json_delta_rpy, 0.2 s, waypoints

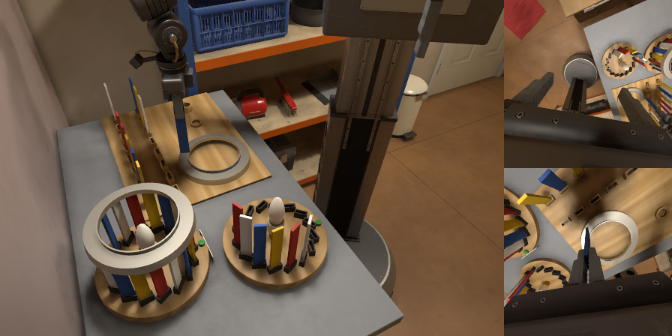R 218 -510 235, 0 -1 -100, -97 -24 0, 5. L 457 -2 546, 0 0 -100, 0 -100 0, 110. Base. Camera 954 -221 759, -72 -10 -68, -14 99 0

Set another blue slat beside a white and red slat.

{"right": {"position": {"x": 34.9, "y": 59.9, "z": -3.2}, "rotation": {"roll": 0.3, "pitch": 0.0, "yaw": 17.2}, "grip": 0.00}, "left": {"position": {"x": 0.2, "y": 0.3, "z": -0.1}}}
